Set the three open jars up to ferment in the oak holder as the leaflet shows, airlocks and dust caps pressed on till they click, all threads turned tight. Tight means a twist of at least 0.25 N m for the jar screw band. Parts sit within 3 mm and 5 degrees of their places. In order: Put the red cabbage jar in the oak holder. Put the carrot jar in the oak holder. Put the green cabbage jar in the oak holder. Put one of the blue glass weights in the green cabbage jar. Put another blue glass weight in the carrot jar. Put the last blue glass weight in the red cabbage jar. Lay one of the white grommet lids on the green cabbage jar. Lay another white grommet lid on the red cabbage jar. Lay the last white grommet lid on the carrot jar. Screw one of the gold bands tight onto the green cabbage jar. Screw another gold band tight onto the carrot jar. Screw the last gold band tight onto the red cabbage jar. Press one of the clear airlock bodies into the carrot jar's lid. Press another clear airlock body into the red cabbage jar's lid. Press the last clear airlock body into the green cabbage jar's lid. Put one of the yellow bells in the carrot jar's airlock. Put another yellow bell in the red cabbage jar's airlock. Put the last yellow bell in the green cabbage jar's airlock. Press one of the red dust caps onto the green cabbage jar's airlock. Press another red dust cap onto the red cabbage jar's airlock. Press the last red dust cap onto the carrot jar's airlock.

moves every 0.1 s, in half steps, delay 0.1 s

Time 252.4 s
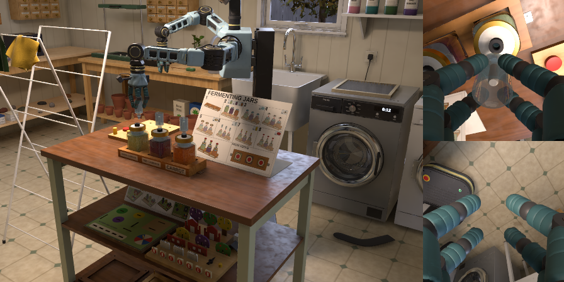C520 R428615870500600500467500594022t519481631i519519631m481519631r481481631e491540910 L425616672498600495444503583008t519511630i519488630m481488630r481512630e503568677

hold
hold
L501498504
hold
hold
L503498503
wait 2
L494500497501500499500
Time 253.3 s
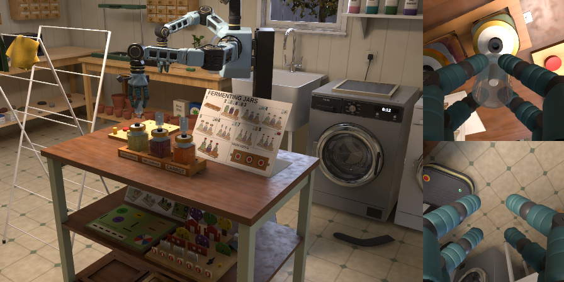C520 R428615870500600500467500594022t519481631i519519631m481519631r481481631e491540910 L425616672498600495444504583008t519511630i519488630m481488630r481512630e503568677

L487506493503500497500e474496508
L487516493501500496500e473498507
L493522496e482500504
L497520500i501511496m501513494r501488494e491504503
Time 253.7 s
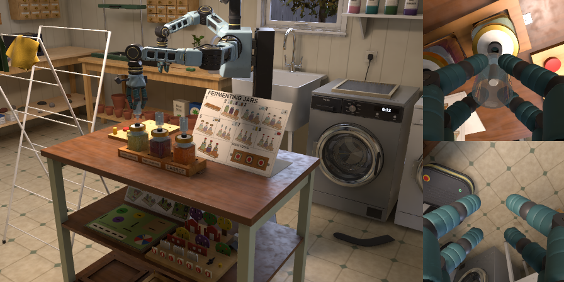C520 R428615870500600500467500594022t519481631i519519631m481519631r481481631e491539910 L423618671500600496444503583008t519511630i519488630m481488630r481512630e500568678

L501512501500500500500i501511496m501513494r501488494e494502500
L504508501m501513494r501488494e496500501
Li501511496m501513495r501487495
L501504501
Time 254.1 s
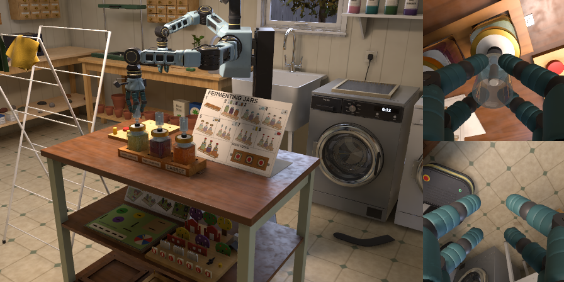C520 R428615870500600500467500594022t519481631i519519631m481519631r481481631e491539910 L423621671501600496444504583008t519512630i519488630m481488630r481512630e499568678

hold
hold
hold
L504502501t499492497i501513494m501515493r501484492
L504508501t499486494i501522489m501524487r501476487
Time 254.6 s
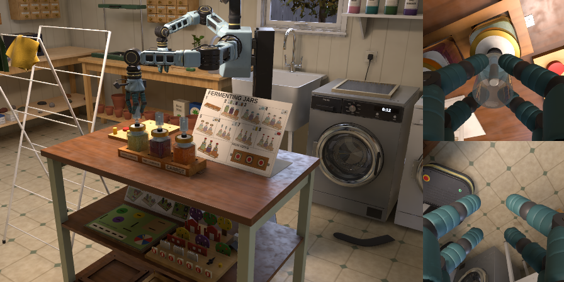C520 R428615870500600500467500594022t519481631i519519631m481519631r481481631e491539910 L423622671501600496444504583008t519512630i519488630m481488630r481512631e499568678

L503512503t499485493i501523487m501525485r501474485
L501512501i501523487m501525485r501474485
L501514501i501523487m501525486r501475485
L503514503
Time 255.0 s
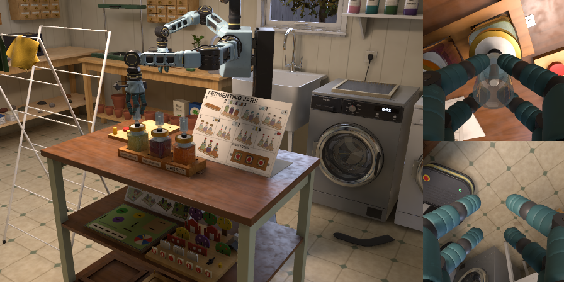C520 R428615870500600500467500594022t519481631i519519631m481519631r481481631e491539910 L423624671501600496444504583006t519511629i519489629m481489630r481511630e499569678

L503518503t499484492i501526485m501527484r501472483
L501522501t499481491i501529482m501531481r501469480
L501522499t499479489i501532479m501533477r501466477
L501518499t499479488i500532478
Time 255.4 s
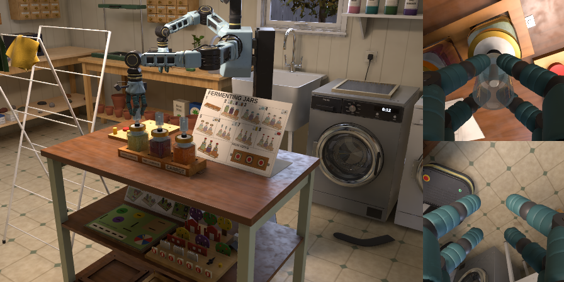C520 R429615871500600500467500594022t519481631i519519631m481519631r481481631e490539910 L423624671500600495444504583004t519510629i519489629m481490630r481511630e499569678

L503510500
L503500500
L501494499
L501490501
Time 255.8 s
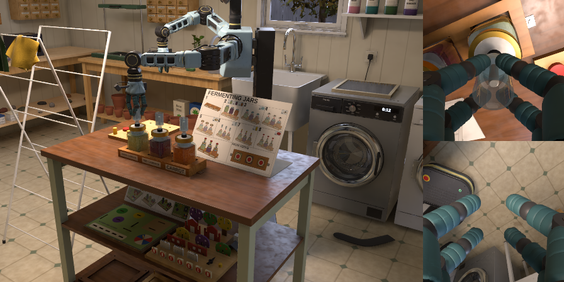C520 R428615871500600500467500594022t519481631i519519631m481519631r481481631e490539910 L423624671500600495444504583003t520509628i519490629m481490629r481510629e499569678

L503490503
L503490503
hold
hold
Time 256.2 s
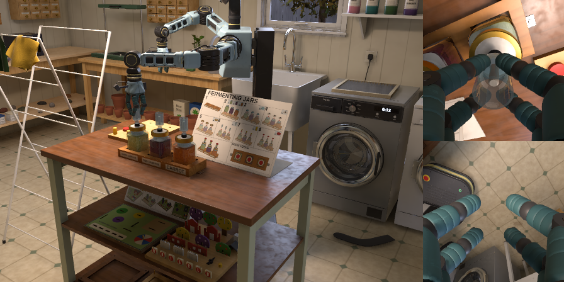C520 R428615870500600500467500594022t519481631i519519631m481519631r481481631e491539910 L423624671501600496444504583004t520509628i519490629m481490629r481511630e499569678

L503494503t499489495i500518491m500518491r500481491
L503498503t500499500i500500499m500501500r500501500
Lt500502500i500498500m500498500r500502500
L503494503t500504500i500497500m500497500r500504500
L503484503t499511500i500490500m500489500r500511500
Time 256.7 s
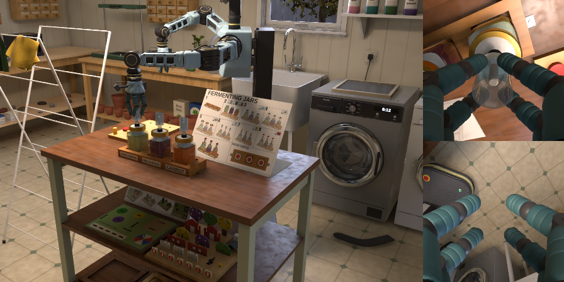C520 R428615870500600500467500594022t519481631i519519631m481519631r481481631e491539910 L423624671501600496444504583008t520511629i519487630m481488630r481513630e499569678

L503468503t499516501i500485501m500485500r500515500
L503448503i500485500m500484500
L503436503t499504502i500495501m500495501r500504501
L500432508t499499501i500501501
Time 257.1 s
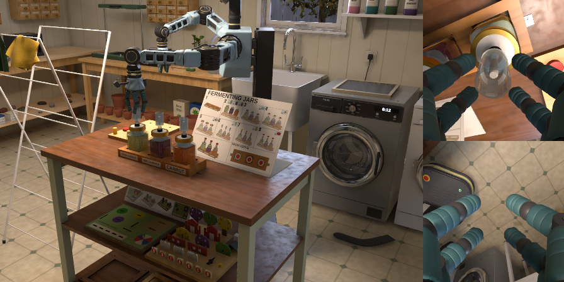C520 R428615870500600500467500594022t519481631i519519631m481519631r481481631e491539910 L423619671500600496444504583036t519526630i519474630m481474630r481526630e499568678

L497438520m500503501
L488462542500496500500t500499500m500502500r500499500
L480488568500494500500
L472518589503490500500
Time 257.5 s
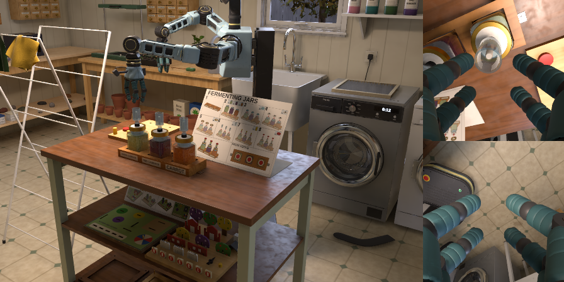C520 R428615870500600500467500594022t519481631i519519631m481519631r481481631e491539910 L422609674500600496443504582034t518525631i519475631m481474631r481526631e498566679

L471538602503490500500
L469552606503488500500e460508517
L471560604503486500500e457508519
L471564602504484501500
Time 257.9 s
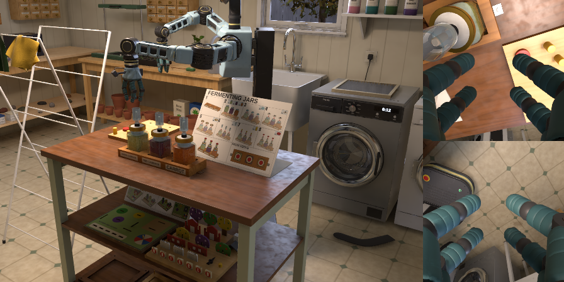C520 R428615870500600500467500594022t519481631i519519631m481519631r481481631e491539910 L416614690501600497438503579034t519525631i519475631m481475631r481525631e492568681

L471568599503484503500
L471570599503484503500
L471572596503484503500
L472574595504486501500
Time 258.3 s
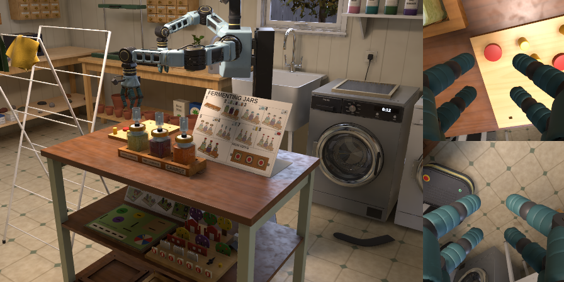C520 R428615870500600500467500594022t519481631i519519631m481519631r481481631e491539910 L411626708501600498431502572034t519525631i519475631m481475631r481525631e484570686

L474576590504488501500
L478574578501490501500
L483568562
L488554540
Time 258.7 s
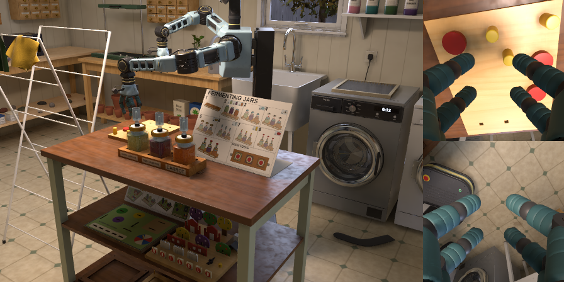C520 R428615871500600500467500594022t519481631i519519631m481519631r481481631e491539910 L406640724501600499425501566034t519525631i519475631m481475631r481525631e475575693

L496538521
L500520508501500501500
hold
hold
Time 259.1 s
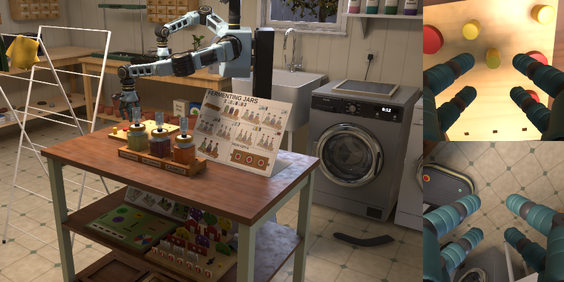C520 R428615871500600500467500594022t519481631i519519631m481519631r481481631e491539910 L404648729501600499425501566034t519525631i519475631m481475631r481525631e472579697

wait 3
L501498499
L503498497
hold
hold
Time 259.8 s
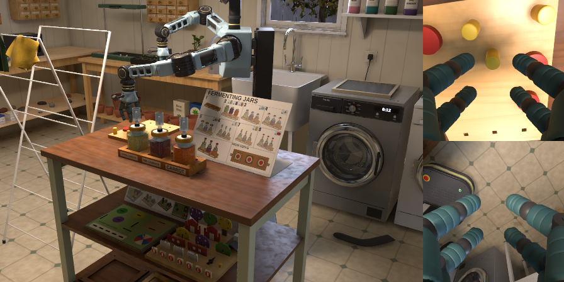C520 R428615871500600500467500594022t519481631i519519631m481519631r481481631e491539910 L404648729500600500425500566034t519525631i519475631m481475631r481525631e472579697

hold
L507504504
L513512510
L520528517
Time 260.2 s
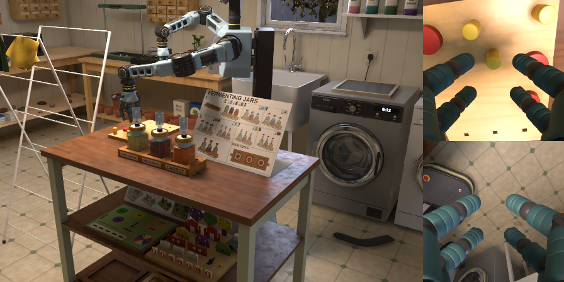C520 R428615871500600500467500594022t519481631i519519631m481519631r481481631e491539910 L404649730500600500425500566034t519525631i519475631m481475631r481525631e472579697

L525540523501500501500
L521546519
L513546510t500494500i500506500m500506500r500494500
L507538504t500498499i500503499m500503499r500497499
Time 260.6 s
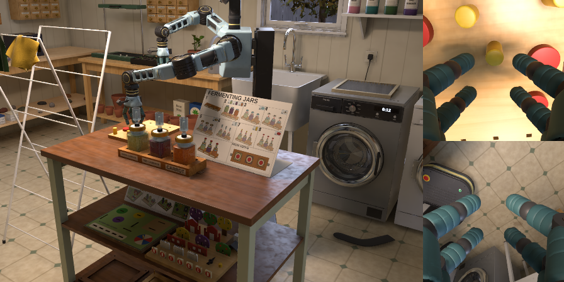C520 R428615871500600500467500594022t519481631i519519631m481519631r481481631e491539910 L407656733500600500425500566033t519525631i519475631m481475631r481525631e473581697

L504526501t500495499i500509498m500508498r500492498
L503514500t500496500i500505500m500505500r500495500
Lm500503501r500497501
Lt500497501i500503501m500502501r500498501
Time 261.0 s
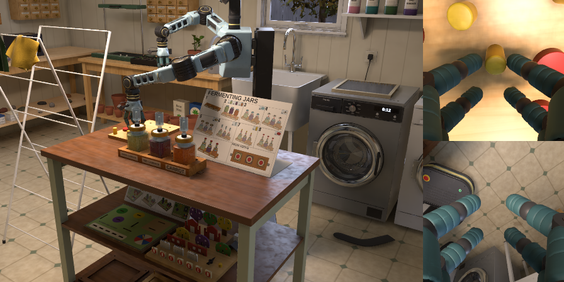C520 R428615871500600500467500594022t519481631i519519631m481519631r481481631e491539910 L408660733500600500425500566020t519519631i519483630m481482630r481518630e473583697

Li500501500
Lt500497499i500506498m500505498r500495498
L503496500t500494497i500510496m500510496r500490496
L503484500t500492496i500513495m500512495r500488495
